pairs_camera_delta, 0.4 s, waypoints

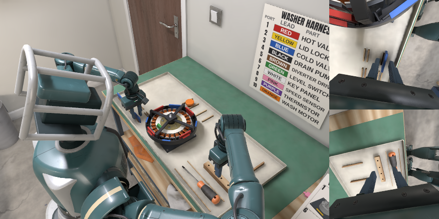R 198 197 837, 7 73 68, -83 42 -37, 46. L -136 26 1238, 8 74 67, -83 42 -37, 26. Base. Camera 878, -7 -74 -67

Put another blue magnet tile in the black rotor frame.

L: position x=+0 y=+0 z=+0 grip=-26 | base forward=+0 left=+0 turn_left=+0.0
